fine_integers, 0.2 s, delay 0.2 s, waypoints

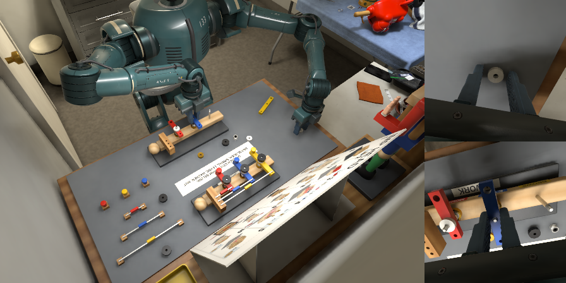R 302 -101 963, 1 0 -100, 0 100 0, 15. L 520 248 884, 0 0 -100, 1 100 0, 35. Base. Camera 857 -430 1699, -48 36 -80, 58 82 2
30184,-10077,96340,-63,31365,78,1485,51980,24771,88401,168,31396,14,3462,0,0,0

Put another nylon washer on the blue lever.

30168,-10085,94956,-12,31378,27,0,51971,24806,88259,-5,31325,-24,0,-56,15,0
